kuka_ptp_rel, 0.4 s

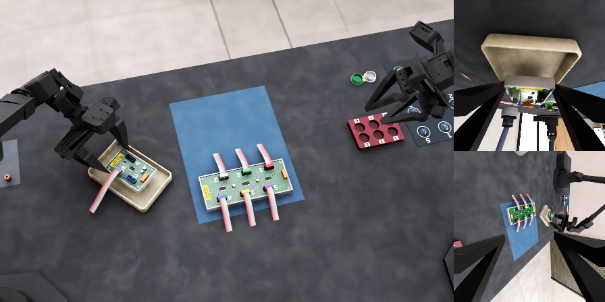R joints 21 -12 113 50 70 4, 318 -213 242, -6 75 -66, -2 66 75, 66. L joints 15 22 105 36 77 -131, 369 270 49, -42 -48 -77, 76 -65 -1, 59. Camera -100 137 959, 45 -9 -89, -12 -99 4

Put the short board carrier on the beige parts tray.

R: GRIP(65.3)
L: PTP_REL {A1 0.10, A2 3.13, A3 0.96, A4 0.49, A5 -3.29, A6 -2.86}
L: GRIP(55.3)
